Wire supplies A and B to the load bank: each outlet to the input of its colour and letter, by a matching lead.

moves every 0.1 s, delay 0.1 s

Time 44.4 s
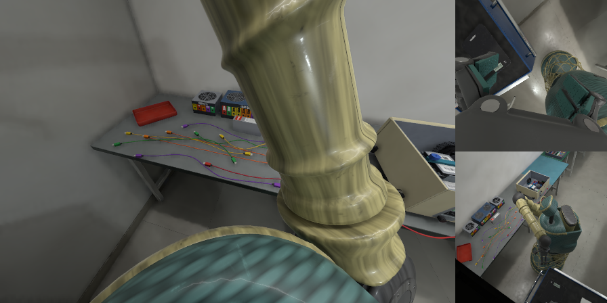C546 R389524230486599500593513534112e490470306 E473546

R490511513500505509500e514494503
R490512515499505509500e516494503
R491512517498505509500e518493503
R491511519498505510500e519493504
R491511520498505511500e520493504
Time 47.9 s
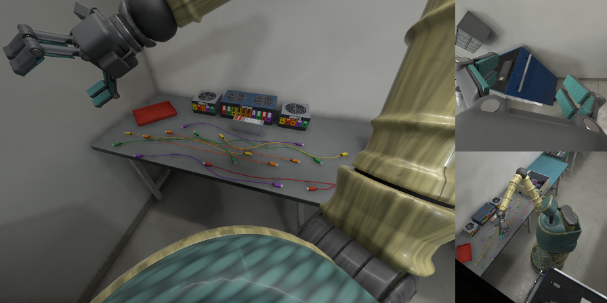C546 R420533327419544461513578561112e579471326 E473546

R534522533511494493500e516507503
R535524535511494492500e515508503
R536526536511495491500e515508503
R538527535511496490500e515508502
R539527534510496490500e514508502
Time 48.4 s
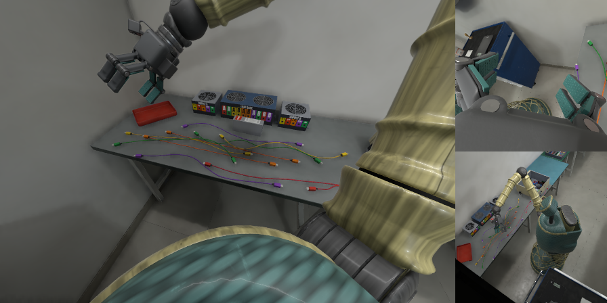C546 R440547346430561464514562577112e589477329 E473546

R539526535510497489500e513508502
R540526535509497488500e512507502
R541526534509498488500e512507501
R540525533509498489500e512507501
R540524532508499488500e511507501
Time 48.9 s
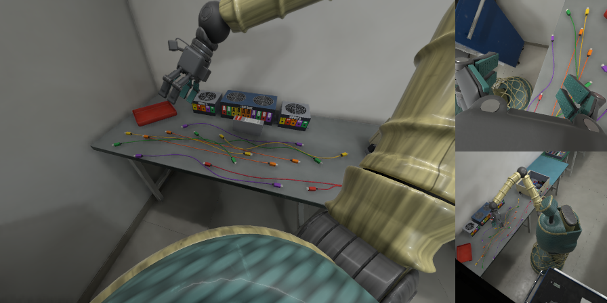C546 R463562365446579472520544587112e598482331 E473546

R540523531507499488500e510507501
R540521529507499488500e510506501
R539520527507500488500e509506501
R537519526507500489500e508506500
R536517525506500489500e507505500
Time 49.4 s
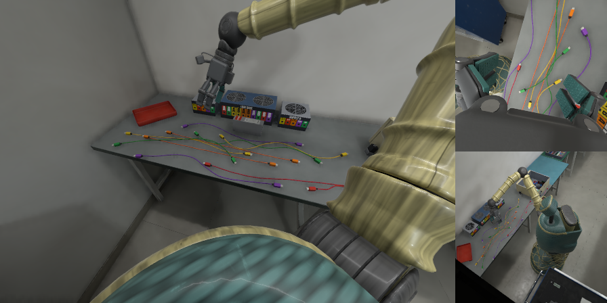C546 R486575382464592483526528593112e605488333 E473546

R535515523505501490500e507505501
R533514521505501490500e507505501
R531513519505500491500e506505500
R528511517504500491500e505504500
R526509515504501492500e504503500
